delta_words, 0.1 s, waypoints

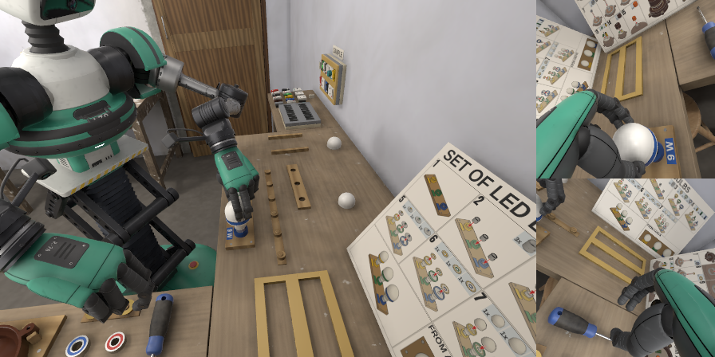R -226 341 201, 1 100 0, 100 -1 -1, 32, tips 15 23 124, 24 71 125, 6 70 125, -10 40 66, -22 39 59. L -93 402 445, 3 100 -1, -49 3 87, 46, tips 15 -10 124, 24 -71 125, 7 -71 125, -10 -43 56, -22 -42 51. Base. Camera 1297, -3 58 81, 100 6 0

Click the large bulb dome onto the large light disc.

R right 2 tipleft 1 open 1t500500500i500500499m500500500l500499499 L down 14 away 2 tipaway 0 close 14t503467493i498516496m499517494r501500501l501501501 B500500500
